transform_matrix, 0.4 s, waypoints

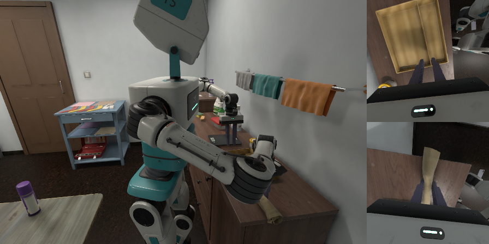R 442 -22 28, 7 3 -100, -92 -39 -8, 26. L 305 293 112, 7 -16 -98, -92 -39 0, 26. Base. Camera 291 -664 588, -26 90 -35, 96 27 -2
right matrix: 0.388 -0.919 0.070 0.442 -0.922 -0.387 0.031 -0.022 -0.002 -0.077 -0.997 0.028; gripper: 0.026
left matrix: 0.384 -0.921 0.067 0.305 -0.907 -0.390 -0.159 0.293 0.173 0.001 -0.985 0.112; gripper: 0.026
base: 0.000 0.000 0.000

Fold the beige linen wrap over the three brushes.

right matrix: 0.389 -0.921 0.003 0.421 -0.921 -0.389 0.004 -0.033 -0.002 -0.005 -1.000 0.019; gripper: 0.024
base: 0.000 0.000 0.001
